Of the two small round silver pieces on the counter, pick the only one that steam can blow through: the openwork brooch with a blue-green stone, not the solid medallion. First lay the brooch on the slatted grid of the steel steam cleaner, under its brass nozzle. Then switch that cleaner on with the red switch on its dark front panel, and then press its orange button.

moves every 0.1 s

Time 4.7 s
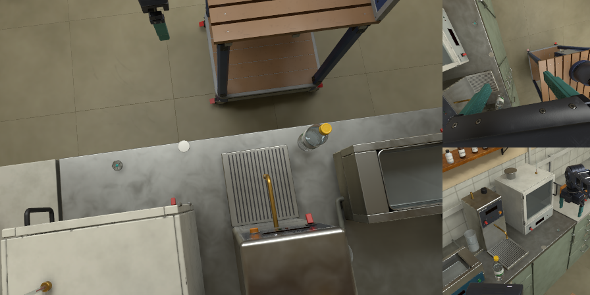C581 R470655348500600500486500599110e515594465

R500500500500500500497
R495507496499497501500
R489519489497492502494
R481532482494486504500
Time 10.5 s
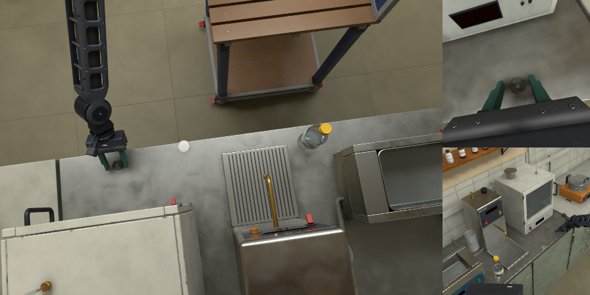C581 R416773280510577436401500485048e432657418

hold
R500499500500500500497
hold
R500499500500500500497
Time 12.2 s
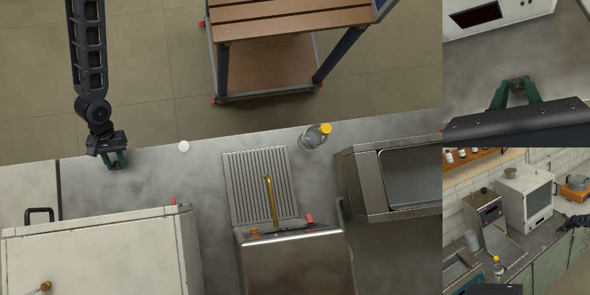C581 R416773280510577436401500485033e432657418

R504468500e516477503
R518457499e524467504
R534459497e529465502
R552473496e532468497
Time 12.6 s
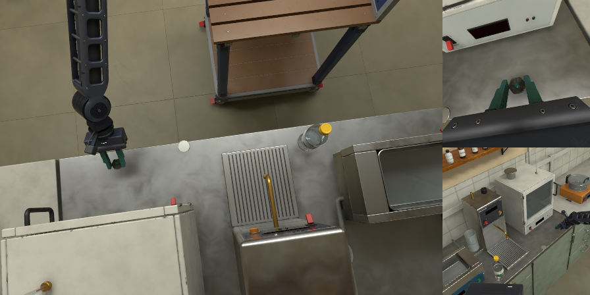C581 R420762279510576436401500485033e438649419

R563486495e534473492
R568496495
R570500495
R571501495
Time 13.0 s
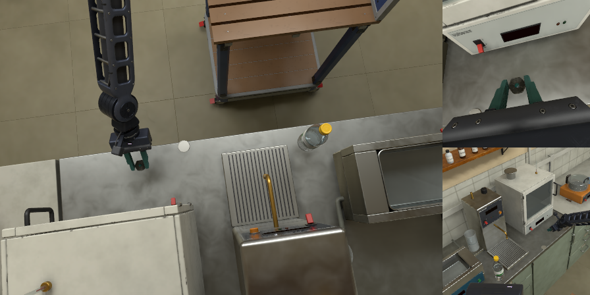C581 R441759278509576436401500485033e449641416

R572501495
R572501495
R571501495
R571501495
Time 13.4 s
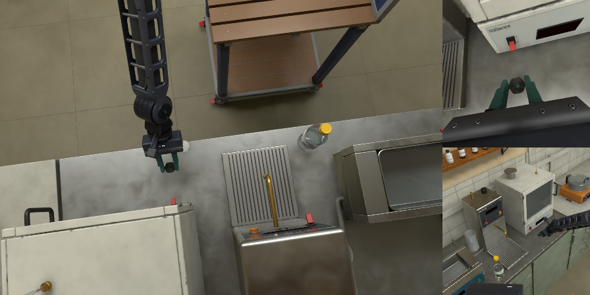C581 R464759276510576436401500485033e462635411

R571501496
R572501496
R571501495
R571501495
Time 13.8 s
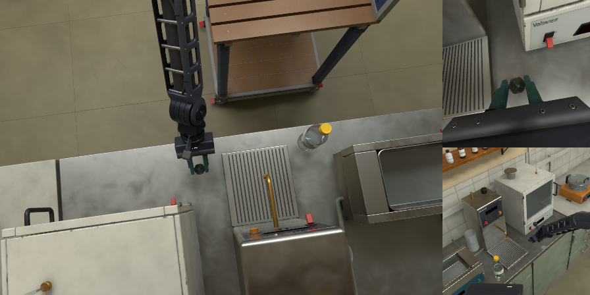C581 R487759275510576436401500485033e478631406

R571501495
R571500495
R571500495
R571502494
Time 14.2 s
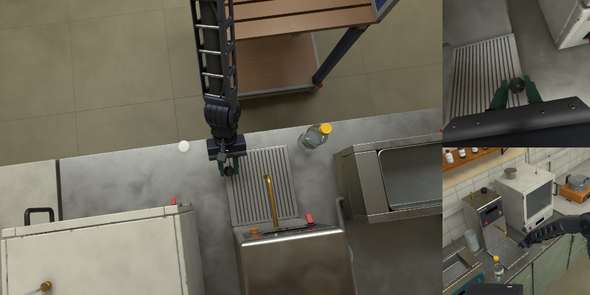C581 R510760274510576436401500485033e496628401

R568505492
R555512488
R539518484
R521520486
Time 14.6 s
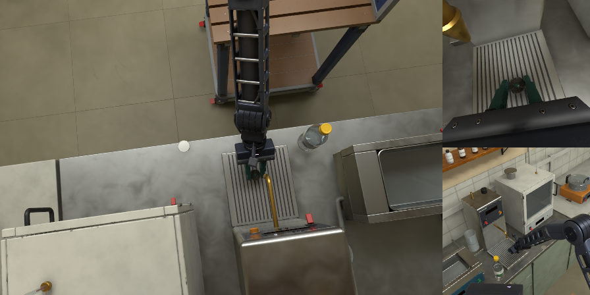C581 R530763270510577436401500485033e513629396

R511516490
R503509496
hold
hold
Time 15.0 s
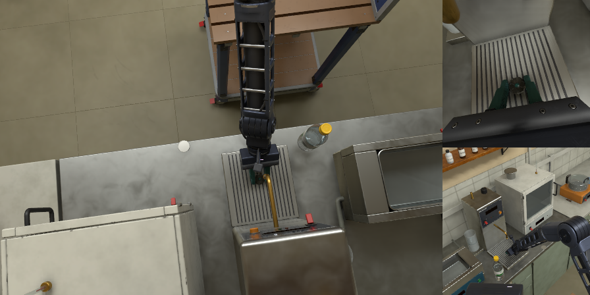C581 R532767268510577436401500485033e515633392

hold
R500500500500500500520
hold
hold
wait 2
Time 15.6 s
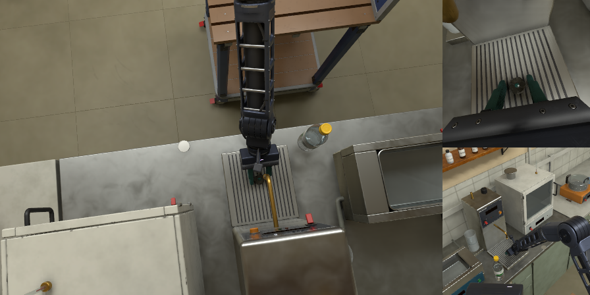C581 R532767268510577436401500485053e515633392

hold
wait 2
R499487510
R498475521499500500489
R500460529495500499500
